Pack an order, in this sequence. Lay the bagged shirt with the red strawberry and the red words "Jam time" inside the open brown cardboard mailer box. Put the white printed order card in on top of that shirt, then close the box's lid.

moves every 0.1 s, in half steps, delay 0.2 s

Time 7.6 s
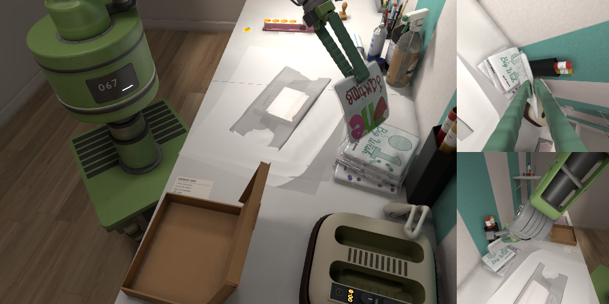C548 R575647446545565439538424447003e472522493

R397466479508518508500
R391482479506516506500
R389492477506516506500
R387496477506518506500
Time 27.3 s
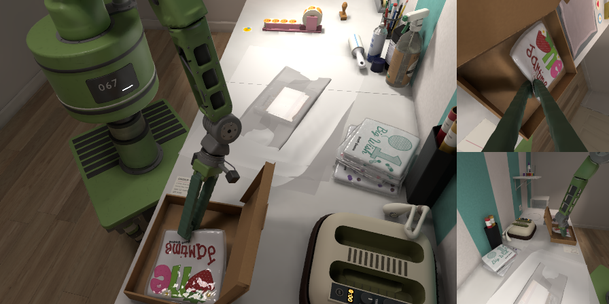C548 R451710366462582457446443438002e458551422

hold
R500502500
hold
hold
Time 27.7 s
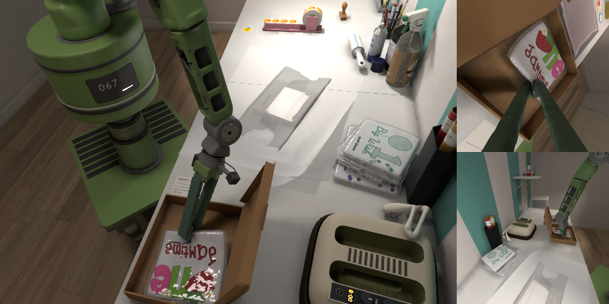C548 R451711366462582457446443438007e458552422

hold
hold
hold
hold
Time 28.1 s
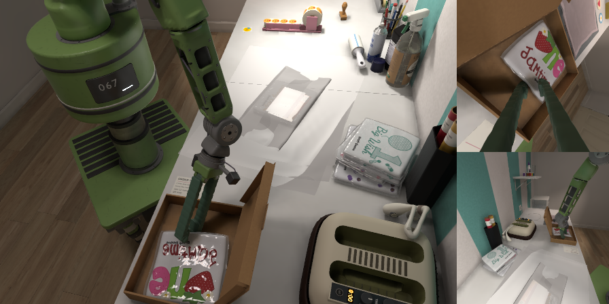C548 R451711366462582457446443438032e458552422

R502496518502496498500
R503490536506490496500
R505484540506486494500
R501478538506484496500
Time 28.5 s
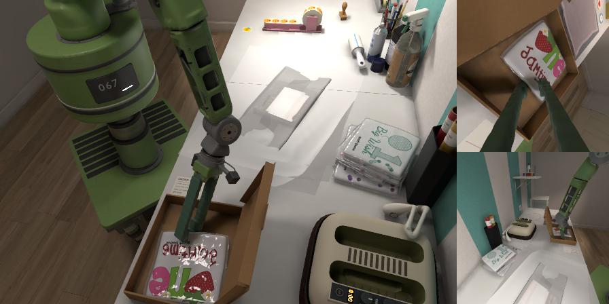C548 R451711368464583457447444437032e458549423

R497460530506476498500
R493442522504468498500
R486434518502464500500
R486440518500464502500
